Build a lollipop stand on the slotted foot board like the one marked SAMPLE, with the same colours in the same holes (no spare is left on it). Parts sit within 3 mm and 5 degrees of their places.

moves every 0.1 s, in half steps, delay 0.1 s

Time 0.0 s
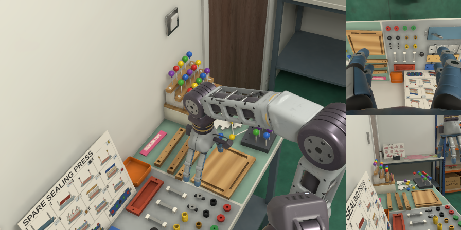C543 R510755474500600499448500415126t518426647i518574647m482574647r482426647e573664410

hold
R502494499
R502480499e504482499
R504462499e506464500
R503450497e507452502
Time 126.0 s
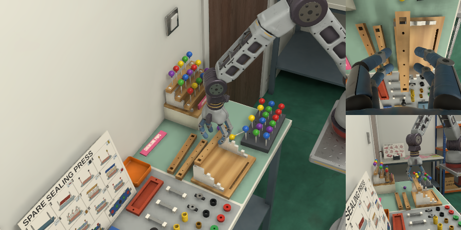C543 R525799547501600500582499443061t519462650i518539650m482539650r482461650e591669551

Rt500471496i500529496m500528496r500471496
Rt500487497
Rt500495498
Ri500502499
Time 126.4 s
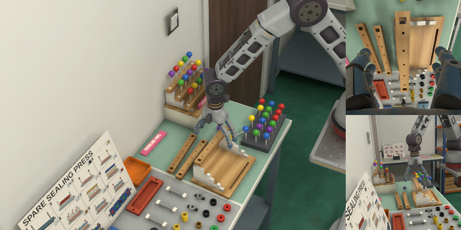C543 R525799547501600500582499443126t519427647i518573647m482573647r482427647e591669551

Rt500499500
R504496499501498502500t500506500i500498500m500498500r500502500
R514482491508488504500t500511500i500495500m500494500r500505500
R523462481515474506500t500512500i500492500m500491500r500508500
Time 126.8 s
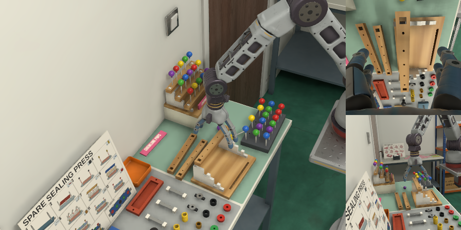C543 R525799546500600500583500444126t519429647i518572647m482572647r482428647e592668551

R529446473524458509500t500510500i500490500m500490500r500510500
R521442476528448514500t500507500i500490500m500490500r500510500
R487454494533446516500t500505500i500490500m500490500r500511500
R446472516535450515500t500504500i500489500m500489500r500511500
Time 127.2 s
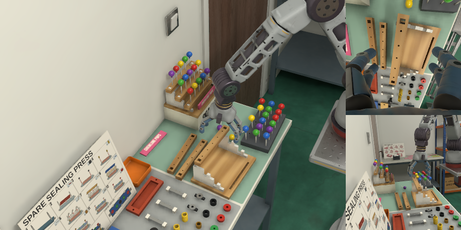C543 R529789542490598515595513472103t519442647i518561647m482560647r482440647e603662545

R414490534536456513500t500504500i500489500m500489500r500511500
R402496542534460514500t500506500i500489500m500490500r500510500
R395500547535464515500t500507500i500496500m500495500r500504500
R394502547535464515500t500507500i500496500m500496500r500504500
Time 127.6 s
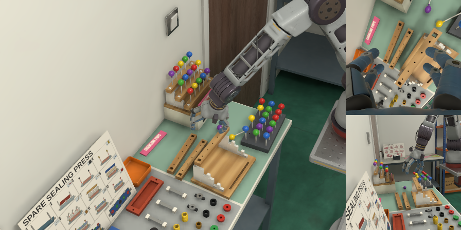C543 R512786550474591532597525506084t519448647i518548647m482548647r482452647e596666544

R393506545534464514500t500498500i500496500m500496500r500504500
R395514547533464510500t500503500i500486499m500486499r500514499
R399530545534462507500t500499500i500499500m500499500r500501500
R406548547535460505500t500504500m500503500
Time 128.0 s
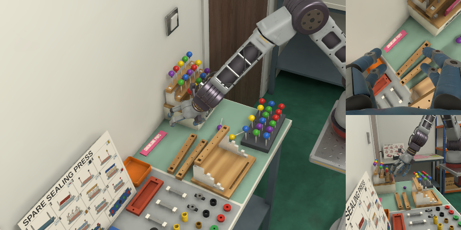C543 R491788559458580543589527536072t519451647i518540647m482539646r482460647e585675544

R418570543534460501500t500504500i500499500m500499500r500501500
R427582540533460497500t500503500i500503500m500503500r500497500
R435594537530460494500
R438594536528462495500m500504500
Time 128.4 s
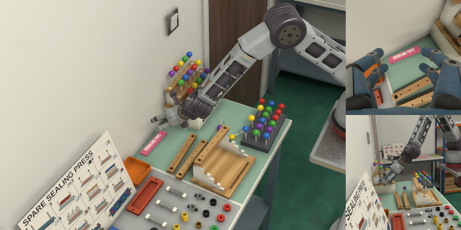C543 R474801567446570547575515564071t519455647i518542647m482542647r482458647e571690546

R446592533526466495500
R453586529522470497500
R470572519512480498500
R487554511
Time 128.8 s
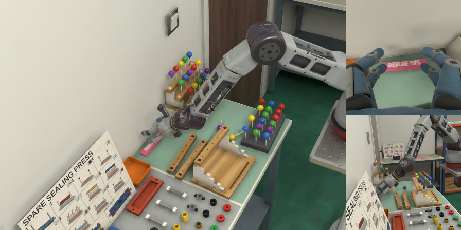C543 R463820573438565545558500581074t519455647i518545647m482545647r482455647e561705549

R499528503
R501512502
hold
hold
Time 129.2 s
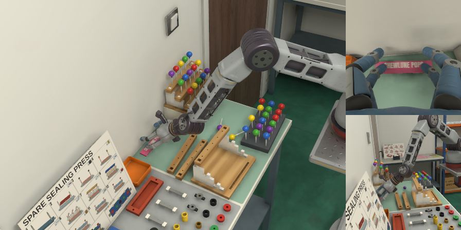C543 R463824573437564544557500582074t519455647i518545647m482545647r482455647e559707550

hold
R498514501
R495526504
R495530504
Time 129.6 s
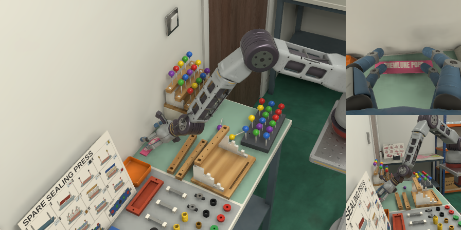C543 R463826574438565544557500582074t519455647i518545647m482545647r482455647e558710550

R498520501
R510512492
R525510485r500499500
R533510480
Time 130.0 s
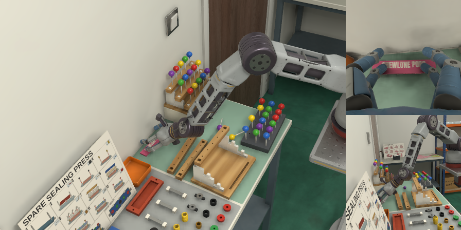C543 R465828572437564544558500582074t519455647i518545647m482544646r482456647e558710549

R535510479
R533510480m500501500
R530508483r500499500
R520498489
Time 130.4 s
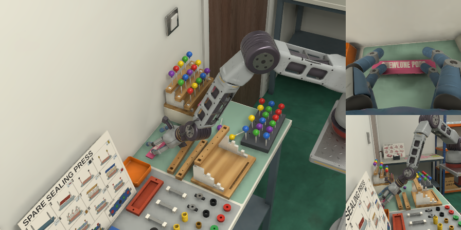C543 R470828569437564544558500582074t519455647i518545647m482544646r482455646e560707547

R509488497
R502486499r500499500
hold
hold
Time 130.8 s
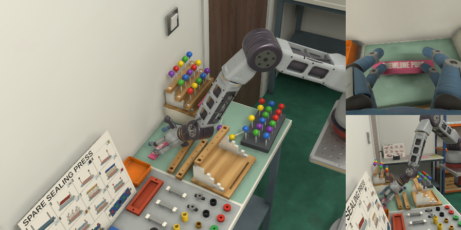C543 R471826569437564544558500582074t519455647i518545647m482545646r482455646e561705546

hold
R500492500496508501500t500502499i500499499m500498499r500502499
R499484498494520502500t500505494i500495494m500494494r500506495
R499484498489538506500t500508490i500492490m500491490r500509490
R499494498486550507500t500510487i500490487m500490487r500510487
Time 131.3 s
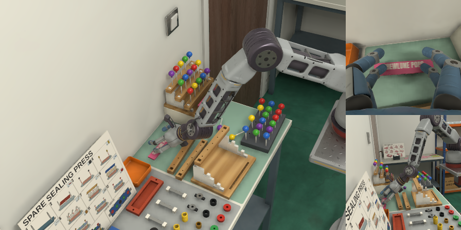C543 R471824569441565548564503576066t519459643i518541644m482540643r482459644e561705544

R497500499480558505500t500510489i500490489m500491489r500510489
R497500497478558503500t500507498i500499501m500499501r500501501
R497502497473558503500t500501503i500495501m500495501r500505501
R499502498471558502500t500494505i500499498m500499498r500501498
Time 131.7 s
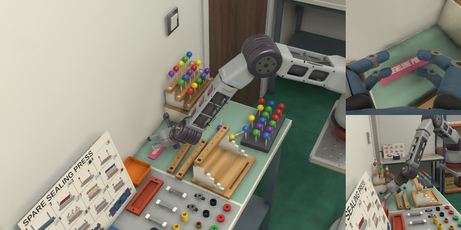C543 R471824569459570558588514545047t519470633i518533635m482532635r482468635e559710541

R498500501466556501500t500497498i500499495r500501495
R500502500464554500500t500502494i500500496r500500496
R499502503461552498500t500502495i500502499m500499499r500498499
R498502501459550497500t500505496i500495498m500492498r500505498
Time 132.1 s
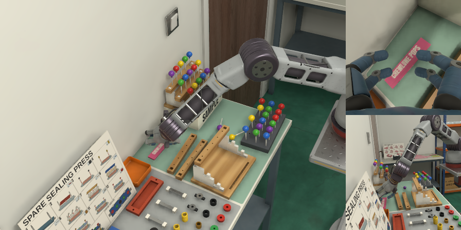C543 R471824568483585550598520500046t519469631i518530631m482530631r482470631e557714545

R499502503457548498500t500500499i500498500m500499500r500502500
R499502503454544497500t500503500
R499500504453542497500
R500502506453540497500
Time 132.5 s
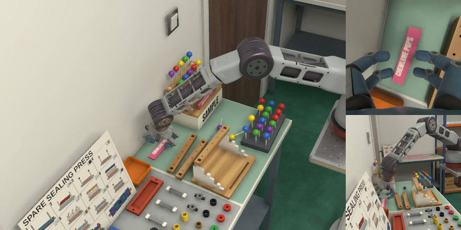C543 R471825568496596529594514468042t519471630i518528631m482528631r482472631e555716554

R501506504457536498500
R499512504463528496500
R501522502476518498500
R501532502
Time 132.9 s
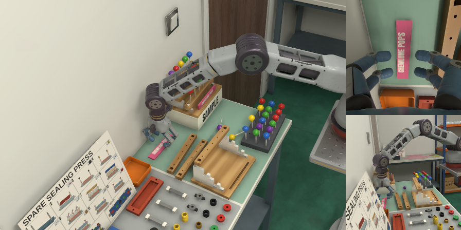C543 R471827568501600502584500445041t519472631i518528631m482529631r482472631e554720562

R501526497
R500512500
hold
hold
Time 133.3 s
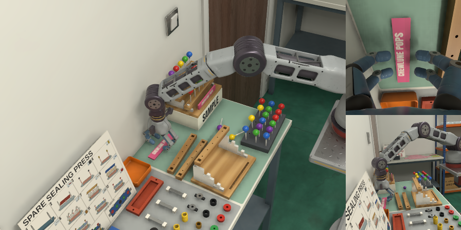C543 R472831568501600500583499444041t519472631i518528631m482529631r482472631e554722562

hold
R498512501498500501500
R497524503
R499532503
R500526500
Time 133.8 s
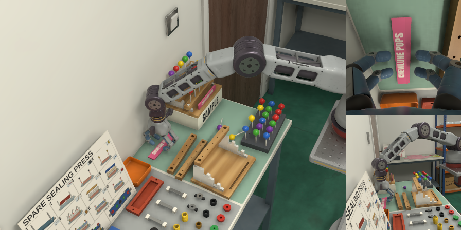C543 R471834568501600500583499444041t519472631i518528631m482529631r482472631e553725563

R500514500
hold
hold
hold
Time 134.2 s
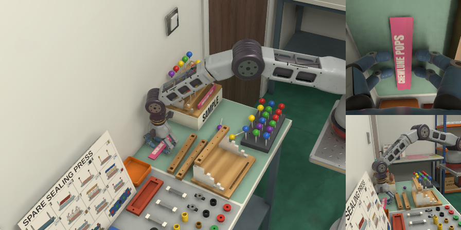C543 R471836568501600500583499444040t519472631i518528631m482528631r482472631e552726563

Rt500501500i500498500m500498500r500502500
Rt500504500i500495500m500495500r500505500
Ri500495500m500495500r500505500
Rt500504500i500495500m500495500r500505500
Ri500495500m500495500r500505500
Rt500502500i500495500m500495500r500505500
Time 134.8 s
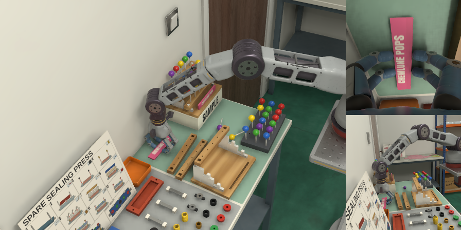C543 R471836568501600500583499444030t519477631i518522631m482523631r482478631e552726563

Rt500503500i500495500m500495500r500501500
R500502500t500499500i500499500m500499500
Rt500501499i500496498m500496498r500505498
Rt500502498i500494497m500494497r500508497
Ri500495497r500507497
Rm500495498
R500504500
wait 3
R500476500
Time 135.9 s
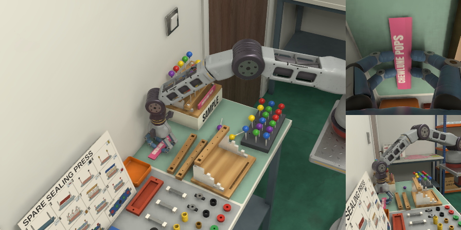C543 R471836568501600499583499444026t519478630i518520630m482521630r482479631e552726563

R501448497500504500500
R506420494501522504500
R513414489500544506500
R520408485500560506500
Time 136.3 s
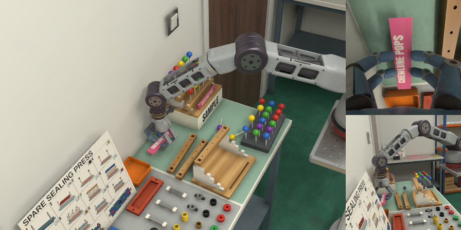C543 R473820567498600500570502428026t519478630i518520630m482521630r482479631e556714562

R526412478498566507500
R538424468498568505500
R549438458496570501500
R563460444497570497500
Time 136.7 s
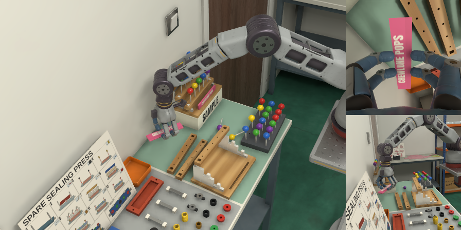C543 R479807561495600500535502406026t519478630i518520630m482521630r482479631e565698558

R577474434496568495500
R585484426496568495500
R587486426498568494500
R588486425498568494500
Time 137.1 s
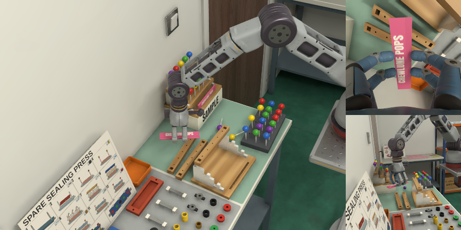C543 R496803547498600500488500401026t519478630i518520630m482521630r482479631e574685551

R587486426498566494500
R578488433499558496500t500501500
R565494444499548496500
R543508464499532498500
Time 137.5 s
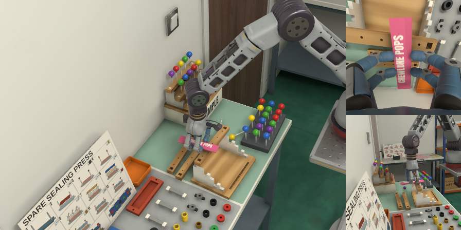C543 R512801534500600500450500413026t519478630i518520630m482520630r482479631e583677545

R519522483499516498500
R504522494
hold
Ri500496499
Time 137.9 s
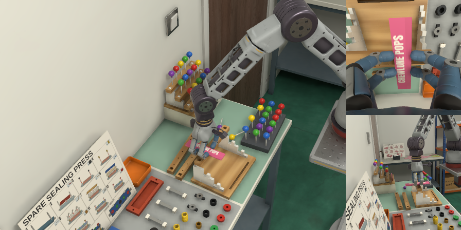C543 R514804531501600500444501417026t519478630i518520630m482520630r482479631e582677543

hold
hold
R503504501501500502500
R505510502502502506500i500496498
R505512502502502506500
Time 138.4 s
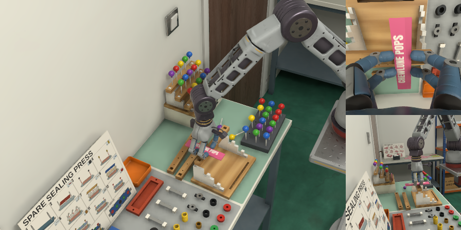C543 R514805532500600500444500417026t519478630i518520631m482520630r482479631e583677543

R505510502502500506500
hold
R503506501501500502500
hold
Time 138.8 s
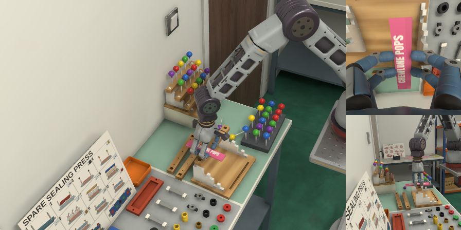C543 R515805532497600501444499417026t519478630i518520630m482521631r482479630e583676543

hold
R500500500
hold
hold
hold
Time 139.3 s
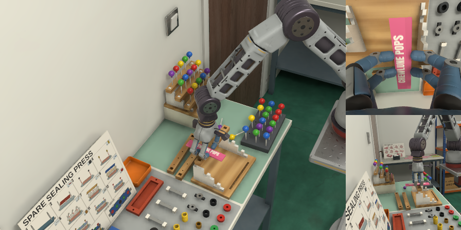C543 R515805532497600501443499418026t519478630i518520630m482521631r482479631e583676543

hold
Ri500498499m500498499r500503499
Rt500499500i500501500m500501500r500499500
hold
Ri500501500m500501500
Rt500498500i500502500m500502500r500498500
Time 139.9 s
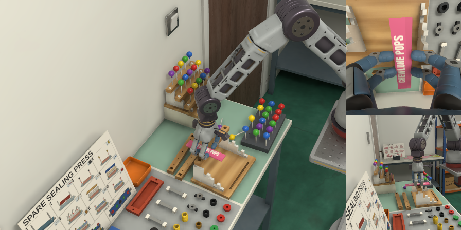C543 R515805532497600501443499418028t519477630i518521630m482521631r482478631e583676543

Rt500497500i500503500m500503500r500497500
Rt500494500i500507500m500506500r500494500
Rt500496500m500506500
Rt500498501r500496500
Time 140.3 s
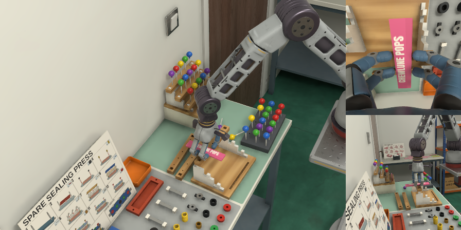C543 R515806532497600501443499418039t519472630i518526630m482526631r482473631e583676543

hold
hold
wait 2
R500490500
R501478502
